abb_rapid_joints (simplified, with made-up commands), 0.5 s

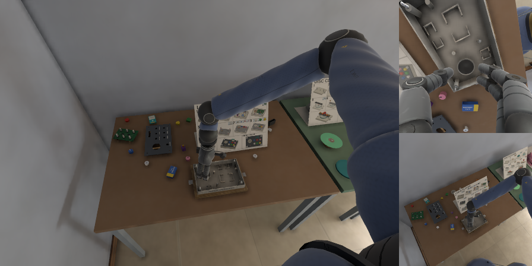R joints 88 34 -124 110 -57 -12 14, 630 -171 85, -1 2 -100, -85 53 2, 53, tips 0 -38 176, 15 37 178, -15 37 178. Torso joints 907. Base. Camera 136 -24 921, 66 -15 -74, -23 -97 0
MoveAbsJ [88.3,34.1,-123.9,109.8,-56.7,-11.9,14.3], v10, fine, tool0;
g_MoveTo 52.7;
Set_thumb [0.0,-38.3,176.0];
Set_index [15.2,36.9,177.7];
Set_middle [-15.2,37.0,177.9];
Set_torso [906.9];
Set_base [0.0,0.0,0.0];

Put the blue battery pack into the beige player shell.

MoveAbsJ [86.1,28.3,-117.0,105.6,-62.7,-10.3,52.0], v200, fine, tool0;
g_MoveTo 52.3;
Set_thumb [0.0,-38.1,177.0];
Set_index [15.2,36.2,178.7];
Set_middle [-15.2,37.3,178.1];
Set_torso [908.9];
